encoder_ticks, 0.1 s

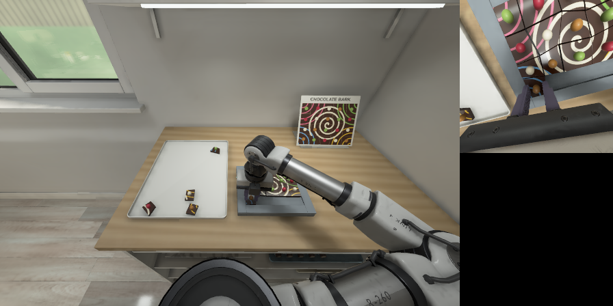R joints 91 91 -81 136 -83 95 -121, 546 -132 44, 0 1 -100, -24 -97 0, 25. Torso joints 596. Base. Head -8 42. Camera 253 -12 535, 74 -10 -67, -14 -99 0
3086,3085,1125,3590,1108,3132,666,25,596,0,0,2048,1956,2526

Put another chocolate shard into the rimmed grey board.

3082,3097,1151,3584,1134,3142,667,25,596,0,0,2048,1956,2526
